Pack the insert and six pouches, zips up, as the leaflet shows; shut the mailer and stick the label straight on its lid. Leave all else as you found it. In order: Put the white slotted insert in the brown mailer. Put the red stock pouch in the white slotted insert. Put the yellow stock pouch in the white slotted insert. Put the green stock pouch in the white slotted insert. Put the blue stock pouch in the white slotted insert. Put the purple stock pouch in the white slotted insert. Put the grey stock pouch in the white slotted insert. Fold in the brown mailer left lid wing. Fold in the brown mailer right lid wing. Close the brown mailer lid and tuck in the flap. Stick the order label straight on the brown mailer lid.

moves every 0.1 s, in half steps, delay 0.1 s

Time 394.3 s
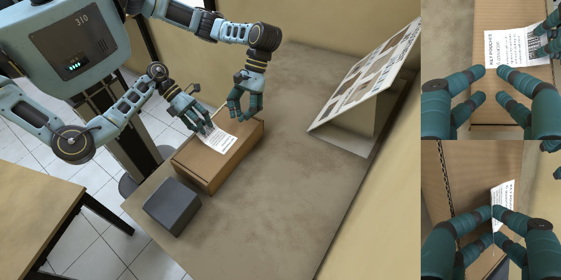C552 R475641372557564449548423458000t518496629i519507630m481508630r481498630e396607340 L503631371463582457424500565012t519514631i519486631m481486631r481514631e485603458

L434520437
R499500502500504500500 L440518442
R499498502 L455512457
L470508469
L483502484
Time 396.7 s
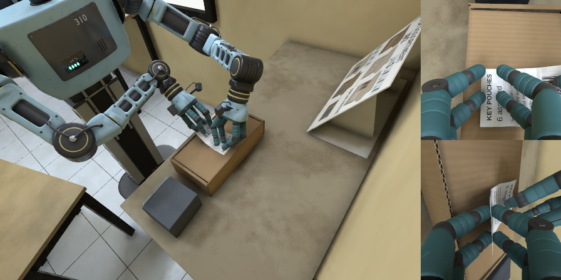C552 R476641372556564448547423456000t518494630i519508631m481510630r481495630e397607342 L490642356463582456424500565012t519514631i519486631m481486630r481514631e481609449

R499494497t500482501i500516500m500516501r500480500
R501494498t500479501m500512501r500477500
R501494498t500481500r500478498 L497512501
R497492501t500488500m500503500r500485498 Lm500499502r500498501
R497490503 Lm500498502
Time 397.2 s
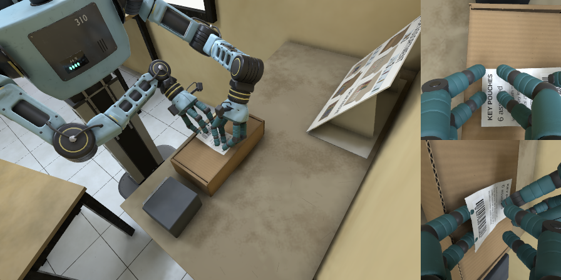C552 R477640371556564447547423456037t518470630i519524631m481523631r481472630e397607342 L491642356462582457424500565012t519514631i519486631m481487630r481516631e481609449

R494490504t500503500i500493499m500492498r500506499
R494490504t500513497i500483495m500483494r500520496
Rt500519495i500476491m500476490r500528492 Lm500497501
R497494503m500482492 Lr500498500
R496494505t500508499i500492497m500492498r500510497
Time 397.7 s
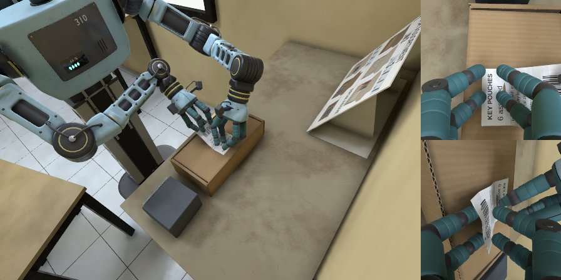C552 R476639371556564447547423456001t518486627i519503624m481504624r481491626e397607341 L491642356463582457424500565012t519514631i519486631m481486631r481515632e481609449

R490494509t500501502i500501503m500500503r500502501 Lr500497499
R481494514t500498503i500506505m500502504r500499502
R471494518
R461492520i500504503m500502502r500500501
R451486507i500503502m500502501 Lm500496502
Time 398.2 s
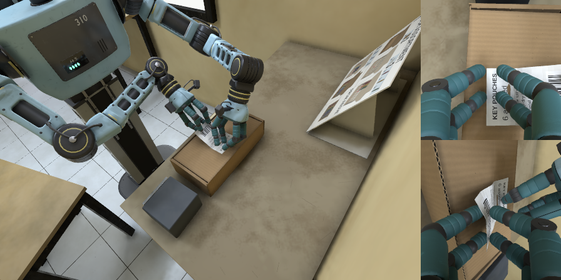C552 R473638374556564448547423456007t518484630i519507628m481506628r481488629e396608342 L491642356463582456424500565012t519514631i519486631m481487630r481514631e481609449

R449482487500498500500m500503502r500499501e479500467
R444476458i500502501e467494445 L498506499
R443472434500498500500i500502501r500499500e455488428 L495498502m500496502r500501501
R443468421499498502500t500499501m500502501e445486420 L485488509r500502500
R443468421499498502500e440484422 L475480518r500502500
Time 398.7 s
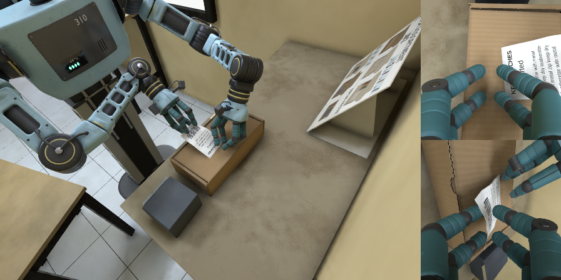C552 R462633366557564449548423457010t518484630i519510630m481509630r481487630e389607330 L490641356463582457424500565012t519514631i519486631m481485632r481513631e481609449

R450472433i500501501r500499501 L464478528m500498501
R460478450498498499500 L457482534m500501499
R476486470r500499500 L463490530m500502499
Ri500501500m500501500 L475496522m500502499
R496498494
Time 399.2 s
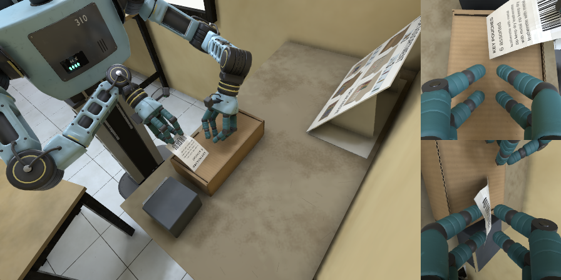C552 R454629356558564450548423458012t518483631i519511631m481510631r481486631e380604321 L483638362463582456424500565012t519514631i519486631m481485632r481514631e480610456

hold
hold
hold
Rt500501499i500498499m500498499r500502499 L505492504
Rt500504498i500493497m500493497r500507498 L515484511
Rt500506498i500490496m500490496r500510497 L535472519
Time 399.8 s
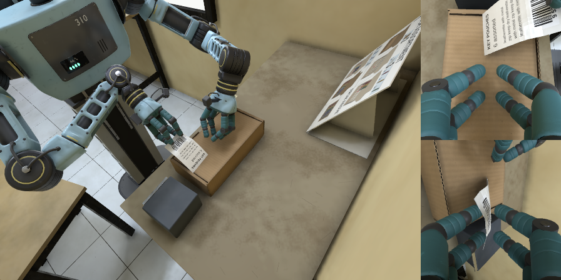C552 R454629356558564449548423458012t518484631i519512630m481510630r481486630e380604321 L483638362462582457424500565012t519514631i519486631m481485631r481514631e480610457

Rr500508497 L554464527
Rt500504499r500505498 L572462535
R498498499t500504499i500495498m500492497r500507497 L583466540500502500500
R500494500t500505498i500492497m500490495r500509496 L586474539
R502488501t500505498i500491496m500489494r500511495 L580480537
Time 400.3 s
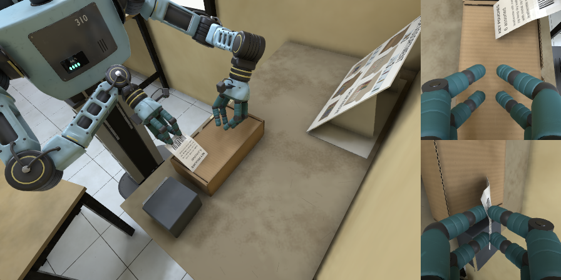C552 R454629356558564449548423458000t519490629i519504628m481505629r481492629e380604321 L497631369462582457425500566012t519514631i519486631m481485631r481514631e484605459

R512478503i500492496 L560484528
R521470507 L538490518
R539470515 L518494510
R558474523500502500500
R574482530e561484541 L500498500
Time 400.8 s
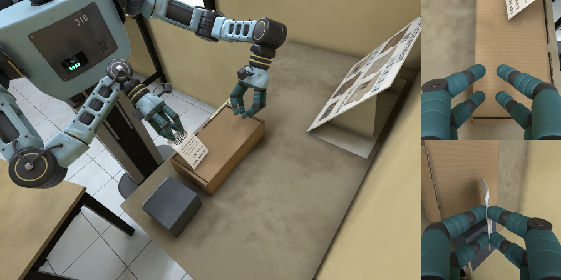C552 R459624357558564449548423458000t519490629i519503627m481504628r481492629e386603324 L508629373462582457425500566012t519514631i519486631m481485631r481514631e486602458

R583488536t500506497i500491495m500487493r500512494e564482549
R586492537t500508497i500489494m500485492r500514493e560482552
R583494536t500509496i500487492m500483490r500517491e555484554
R568496529e544484545
R551496522
